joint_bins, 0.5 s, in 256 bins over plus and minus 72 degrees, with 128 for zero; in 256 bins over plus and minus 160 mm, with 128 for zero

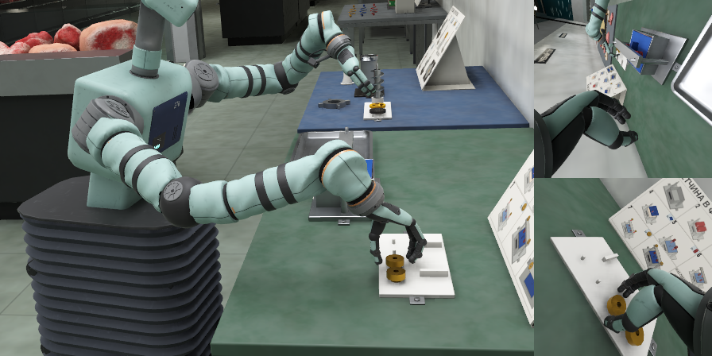R joints 70 47 -16 57 86 -87 7, 722 -333 27, 0 0 -100, 91 42 0, 44, tips 13 11 104, 20 67 105, 5 68 105. L joints 62 72 -10 115 105 -90 -7, 573 256 200, 58 20 -79, -34 94 0, 22, tips 13 -22 105, 20 -56 105, 6 -57 106. Torso joints 135. Base. Camera 891 -1467 558, -31 90 -31, 95 31 -6

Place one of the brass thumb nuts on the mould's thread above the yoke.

128 128 128 128 128 128 128 97 128 133 128 128 123 128 128 123 128 128 128 128 128 128 128 128 70 128 128 128 128 128 128 128 128 128 128 128 128 128
